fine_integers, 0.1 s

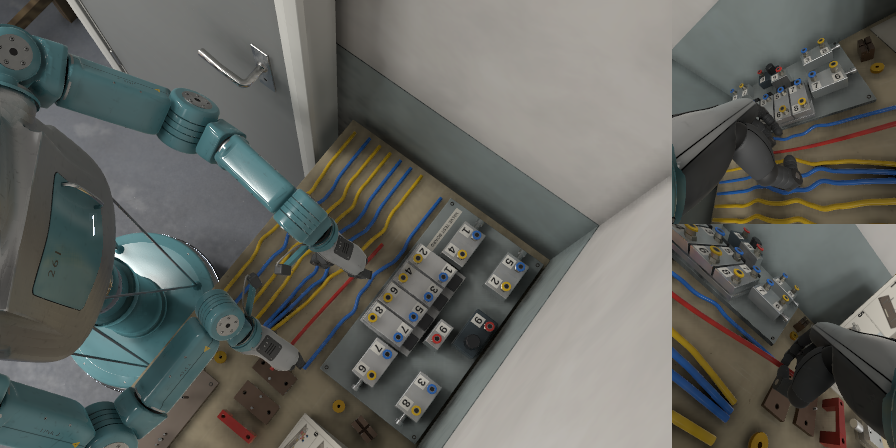R 483 -136 52, 0 0 -100, 84 -54 0, 0, tips 18 41 105, 19 56 108, 7 45 63. L 576 25 111, -18 -6 -98, -97 19 17, 23, tips 16 -21 107, 16 -73 108, 7 -43 73. Base. Camera 609 -228 1406, -3 26 -97, 100 8 -1
48338,-13583,5185,-27563,-15066,-61,0,1757,4086,10521,1884,5628,10794,661,4486,6280,57626,2465,11094,18850,-22822,-1093,2272,1554,-2056,10729,1649,-7306,10760,658,-4349,7340,0,0,0

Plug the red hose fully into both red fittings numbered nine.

45333,-17625,6285,-27564,-15049,-6,0,2256,6685,8321,2469,3003,8552,659,4488,6270,55314,-1218,8292,18698,-23050,-1044,2395,1654,-2156,10629,1649,-7206,10760,625,-4356,7394,-9,25,0
